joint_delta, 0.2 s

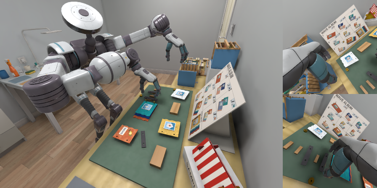R joints 127 33 -88 126 55 -89 84, 641 35 75, -1 -3 -100, 99 15 -1, 77, tips 22 9 153, 30 107 154, 6 107 155. L joints 150 66 -95 121 75 -80 59, 700 276 230, 1 1 -100, -100 -4 -1, 77, tips 21 -9 153, 30 -106 154, 6 -106 155. Torso joints 274. Camera 1048 -542 506, -54 65 -53, 80 60 -7

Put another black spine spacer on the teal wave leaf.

R487491491493475511504501t500500500i500500500m500500500 L500500500500500500501501t500500500i500500500m500499500
